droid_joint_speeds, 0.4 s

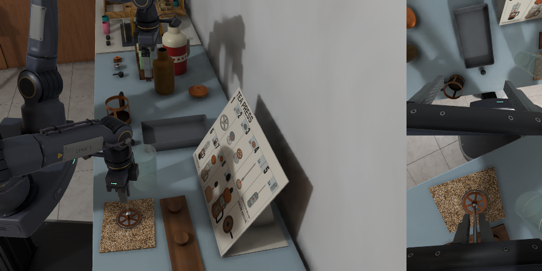R joints 33 39 60 112 -56 70 -123, 408 -161 106, 0 0 -100, 4 100 0, 15. L joints -19 12 -9 86 -18 86 12, 433 231 302, 0 0 -100, 0 -100 0, 110. Torso joints 457. Base. Camera 657 -877 912, -4 78 -63, 100 6 1

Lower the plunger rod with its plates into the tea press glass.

[0.08, 0.15, 0.12, 0.03, -0.16, 0.07, -0.94, 0.86, 0.00, 0.00, 0.00, 0.00, 0.00, 0.00, 0.00, 0.00, 0.001, 0.000, 0.000, 0.000]
